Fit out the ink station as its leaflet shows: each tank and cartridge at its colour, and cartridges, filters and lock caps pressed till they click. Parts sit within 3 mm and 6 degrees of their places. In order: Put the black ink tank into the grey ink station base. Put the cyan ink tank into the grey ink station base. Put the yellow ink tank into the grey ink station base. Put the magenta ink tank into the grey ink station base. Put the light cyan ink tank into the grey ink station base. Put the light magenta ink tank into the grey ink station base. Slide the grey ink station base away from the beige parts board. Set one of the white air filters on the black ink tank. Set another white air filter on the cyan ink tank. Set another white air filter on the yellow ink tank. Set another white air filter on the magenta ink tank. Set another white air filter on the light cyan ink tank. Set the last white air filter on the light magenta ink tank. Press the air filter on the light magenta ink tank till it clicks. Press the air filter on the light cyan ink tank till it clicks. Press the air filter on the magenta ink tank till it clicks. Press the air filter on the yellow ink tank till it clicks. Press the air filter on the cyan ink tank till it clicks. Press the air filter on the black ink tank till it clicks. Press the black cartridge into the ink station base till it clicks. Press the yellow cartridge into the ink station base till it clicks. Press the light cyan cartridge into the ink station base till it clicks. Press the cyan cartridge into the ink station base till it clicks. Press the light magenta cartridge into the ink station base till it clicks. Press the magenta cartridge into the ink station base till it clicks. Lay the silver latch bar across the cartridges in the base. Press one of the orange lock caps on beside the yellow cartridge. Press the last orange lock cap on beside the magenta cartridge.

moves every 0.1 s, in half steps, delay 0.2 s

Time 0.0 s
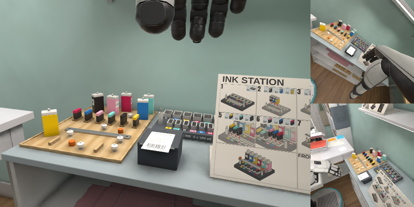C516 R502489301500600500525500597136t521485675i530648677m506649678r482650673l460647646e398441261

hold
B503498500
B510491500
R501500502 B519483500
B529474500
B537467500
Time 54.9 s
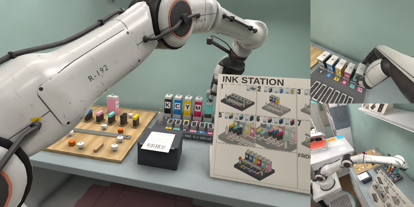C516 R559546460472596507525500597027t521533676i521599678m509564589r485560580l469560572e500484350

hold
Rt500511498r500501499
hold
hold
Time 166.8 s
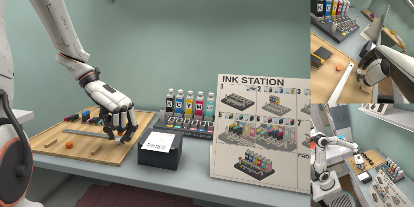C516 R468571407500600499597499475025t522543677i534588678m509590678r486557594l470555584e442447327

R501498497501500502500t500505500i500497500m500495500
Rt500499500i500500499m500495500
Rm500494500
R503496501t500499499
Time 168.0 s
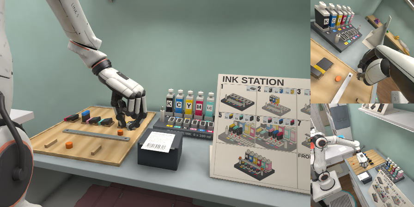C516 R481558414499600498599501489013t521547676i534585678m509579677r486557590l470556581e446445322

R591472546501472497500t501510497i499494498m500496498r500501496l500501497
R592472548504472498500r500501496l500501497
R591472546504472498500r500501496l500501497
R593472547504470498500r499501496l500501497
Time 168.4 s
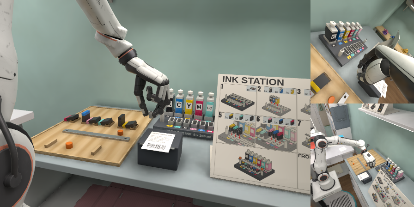C516 R500551424499600497599501511013t521547677i534584678m509578678r486558585l470558576e451446324

R591472546504472498500
R588472545504472498500r499502498l500501498
R588472545504472498500
R591472546505472497500
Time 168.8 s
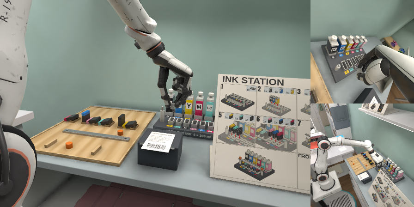C516 R521545434499600497595502532013t521547676i534584678m509578678r486559581l469559573e458448329

R592472548505472497500
R590472549504472498500
R590472549504472498500
R589476547504472498500
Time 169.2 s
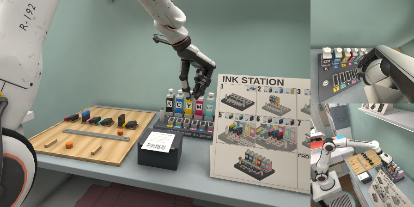C516 R540539445500600498585501552013t521547676i534584678m509578678r485560580l469560572e468454337

R588480545504472498500
R583490545504474500500
R571504538506478499500
R555518528504482500500
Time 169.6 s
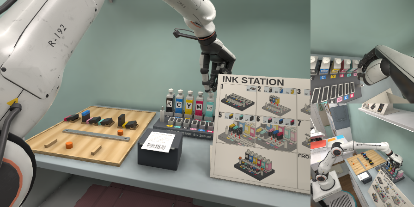C516 R560534455500600497572502569013t521547676i534584678m509578678r485560580l469560572e482467347

R534522519504490498500
R517520512504494498500
hold
R500502500
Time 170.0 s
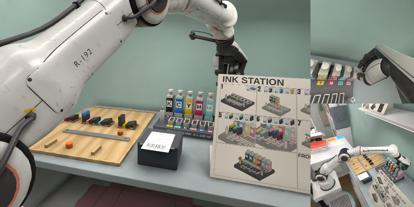C516 R571538461501600498564501577013t521547676i534584678m509578678r485560580l469560572e489476352

Rt501508498i499495499r500501499
Rt501506499i500496499m499498499
R497498499r500501500
Rl500500501
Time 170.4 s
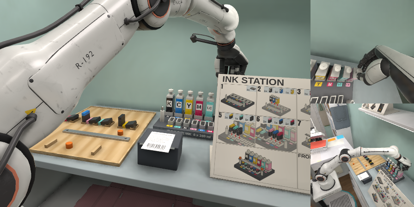C516 R571539461501600499563500578013t521547676i534584678m509578678r486560580l469560572e489476352

hold
hold
hold
hold
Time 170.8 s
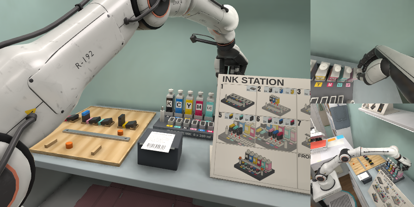C516 R571539461501600499563500578012t521547677i534584678m508578677r486561580l468560573e489476352

R496496497
hold
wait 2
R501502497507500505500
R504502495513500507500
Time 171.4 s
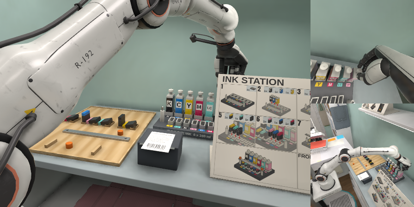C516 R571538461501600499563500578012t521547677i534584678m508578677r486561580l468560573e489476351

R505502493t501507498i498495498
R498502496504500503500t501508498i498494498
R497506499t501507498m501499500l501500500
R499510498t501506498i499495498
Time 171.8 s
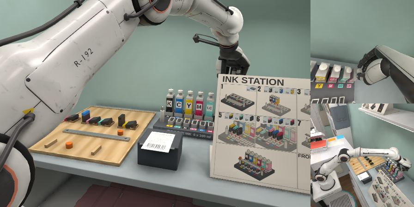C516 R571540461497600505563498578012t521548677i534584678m508578677r486561580l468560573e490474350

R499508498
R499506498
hold
Rt502508498i499494498
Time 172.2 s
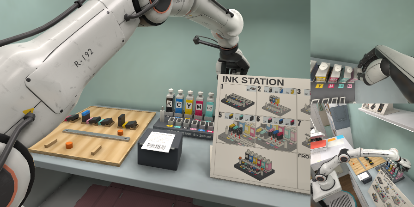C516 R572541461497600505563498578012t521547676i534584678m509578677r486561580l469560573e490474350

Rt502507499i499495499
hold
Rt501506499
Rt501506498
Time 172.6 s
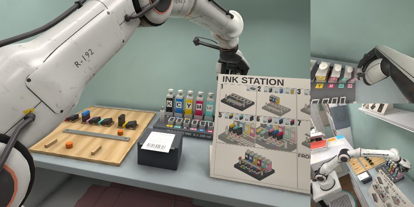C516 R572542461497600505563498578013t522547677i534584678m509578678r486561580l469560573e490475350

R497498499t501505499i499496499m500499500
R497502499t500502500i500499500m500499500
R498504496t500499500i500501500m500501500
Rt500499500i500501500m500502500
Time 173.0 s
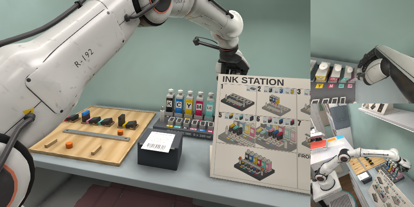C516 R572542461497600505563498578013t521547677i534585678m509578678r486561580l469560573e490475350

R497496499t500498500i500502500m500503500
R497474499501498497500t500498500i500503500m500503500
R496454497503494496500t500495500i500506500m500508500r500499502l500499502
R495456491505486493500t500490500i500510500m500515500r500498506l500500504
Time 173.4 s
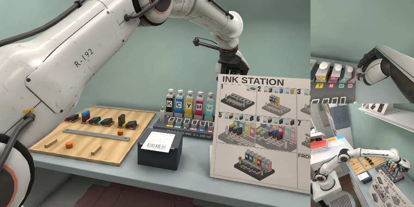C516 R571542461497600505563498578017t521545677i534587678m509580678r486561580l469560573e490474350

R495480489506476490500t500493499i500507499r500498505l500498505
R494490488510470488500r500496506l501497508
R494490488512468489500r500497505l502496505
R495490487513472491500r500498505l501499503
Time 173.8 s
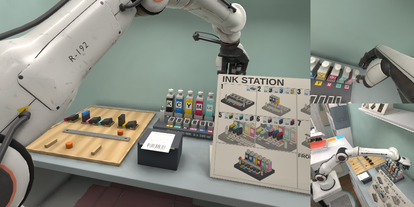C516 R571535460504599510549489587037t521537676i534596678m509595678r486558586l469557578e488469345

R496492488512476492500i500500501l501500503
R497494490509480495500t500500501r500500503
R498494492505486497500r500501502
R497496495504492500500r500501502
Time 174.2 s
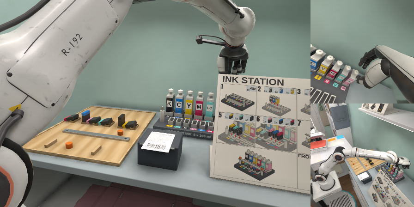C516 R570533458508598519530479593038t521537676i534596678m509596678r486556592l470556583e488466340

hold
hold
R499498498
Ri500501500
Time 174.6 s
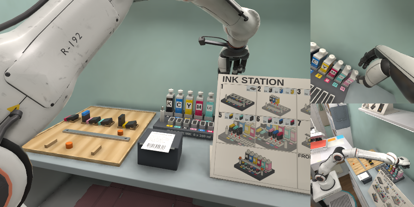C516 R570533458507597521527478594038t521537677i534596678m509596678r486557593l470556584e489466340

Rt521509500i501518501m500507502r500500502
Rt556534488i503552496m500534506r499500523l500498509
Rt571561467i503579481m499579497r495537568l495510542
Rt550580445i502582463m498596478r489609567l481556562
Rt503581437i501554465m497574470r491639523l470607533
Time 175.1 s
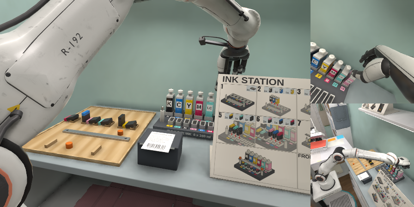C516 R570533458507597521527478594052t577567667i537647675m509634684r485558624l472555599e489466340

Rt485552458m498537477r495605482l477599500
Rt491519483i500505496m499515487l490550485
Rt500497503i494484516m499503497r499513489l497515489
Rt498477516i486442537m498456518r500473516l499493504
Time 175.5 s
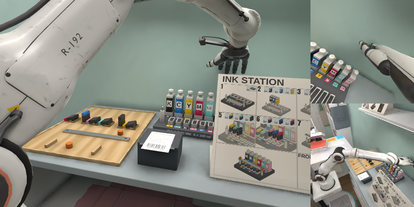C516 R570534458507598521527478594035t585645606i538701641m507702660r476698647l442662632e489466340

Rt482460520i488400538m499385502r505399519l511446516
Rt464444511i494391518m502370455r510363471l525399489
Rt454442493i499428501m503412432r509395434l525407453
Rt464458488i499470495r505459434l526455440
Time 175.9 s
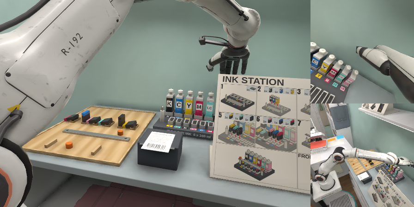C516 R570533458507598521527478594000t574615625i524624682m506617674r478629670l445628647e489466340

Rt481478493i500495499m501496485l509493465
Rt492495496i501494498m500499492r500501489
R500500500t498498498l501500496
R504508507499502498500t497498498r500500498l500500498
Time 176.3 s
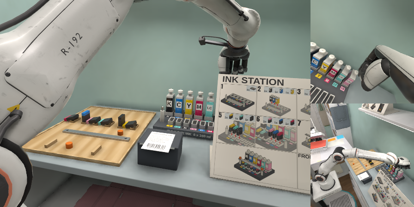C516 R570533458507597521527478594000t533564616i524572678m509562610r486557596l468555587e489466340

R506518512
R503520510
R499518503502500499500
R497518499
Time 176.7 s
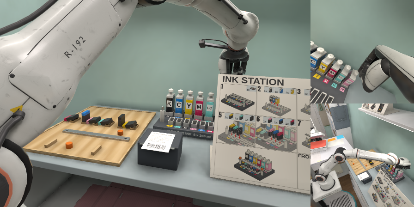C516 R572536460508598520528478594000t530562614i525568677m508562605r486557594l468555585e490467341

R498520496
R498520496i500498499
R495524496
R496524497i500499500
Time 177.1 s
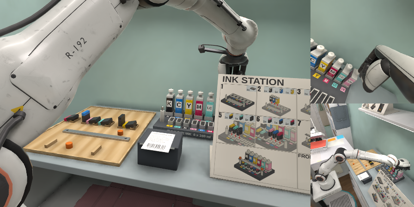C516 R572539460509597522528477593000t530562614i525567676m508562605r486557594l468555585e490468342

R496520497i500500501
R499508498i500499500
R497492499i500502500
R487484502
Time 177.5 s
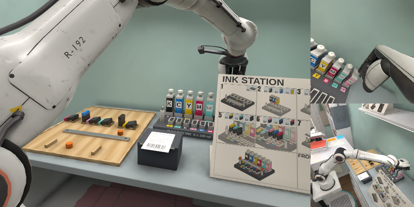C516 R571540460509597522528476593000t530562614i525567676m508562605r486557594l468555585e490468342

R474478506
R458482510
R448492513i499502501
R458504510
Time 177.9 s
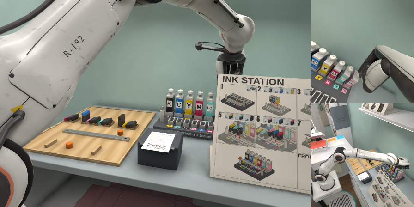C516 R568537461508597521528477593000t530562614i525565676m508562605r486557594l468555585e489467341

R478510505
R493516499i500502501
R496520497
R495520496
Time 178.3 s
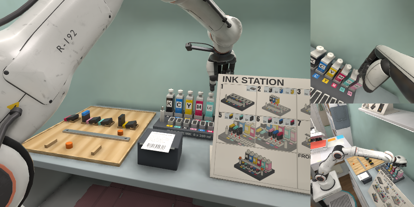C516 R561539463509597521528477593000t530562614i524567677m508562605r486557594l468555585e484464341

R495524496
hold
Ri499503501
R499506498
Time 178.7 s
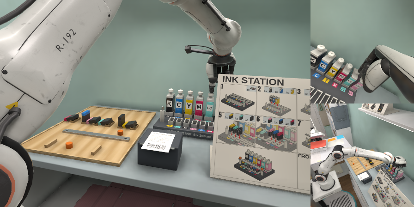C516 R561540463509597522528476593000t530562614i525566676m508562605r486557594l468555585e484464341

R497492499i499503501
R488484504
R474478506
R456482511i500499500
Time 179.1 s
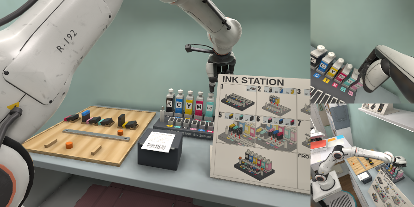C516 R560538464508597521528477593000t530562614i524569677m508562605r486557594l468555585e484464341

R448494513
R460504509
R478510505
R493516499
